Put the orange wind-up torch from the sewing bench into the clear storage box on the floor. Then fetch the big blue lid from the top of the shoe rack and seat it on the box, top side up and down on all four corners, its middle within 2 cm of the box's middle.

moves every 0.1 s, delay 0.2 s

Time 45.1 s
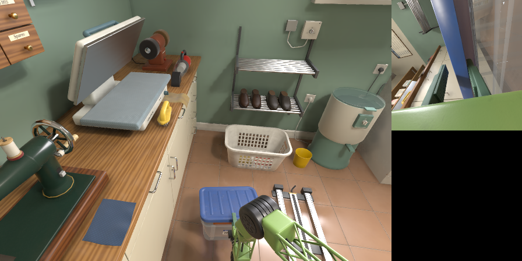C538 R559794425498494600501600506041e564684357

R500512491482501500500
R500511490483501500500
R500508489484500500500
R500505492488500500500
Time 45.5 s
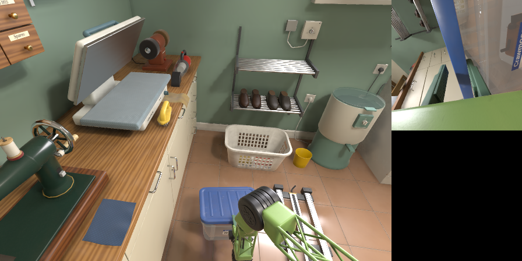C538 R560799422499520598500598480041e562672358

R500502495492500500500
R500502497495500500500
hold
hold
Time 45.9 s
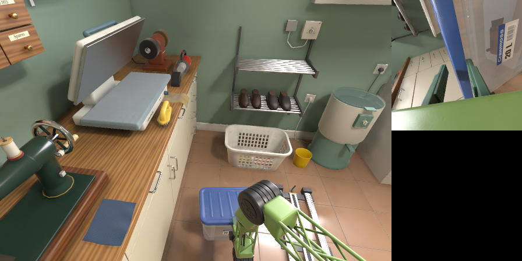C538 R560801419499535594500594465041e561664359

hold
R500505500499500500500
R501511499
R501513499
R500512498
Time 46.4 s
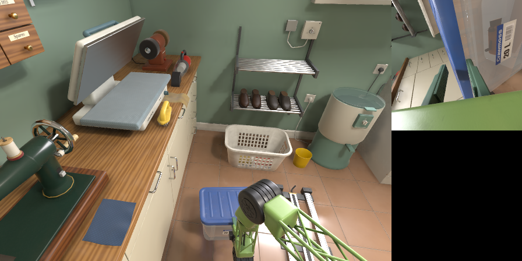C538 R560802419499537593500593463041e561663359

R500512495499500500500
R500514490
R500513484
R500511482
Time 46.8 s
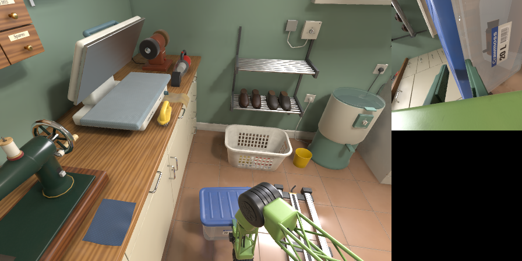C538 R560805418499536593500593464037e561667359

R500499490
hold
hold
hold
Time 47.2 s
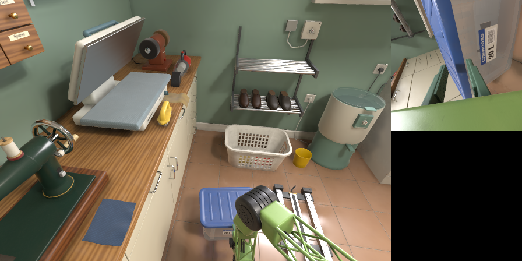C538 R560808412499537593500593463040e558669357

R500492494500500500540
R500483488500500500540
R499471487500500500540
R499463488500501500540
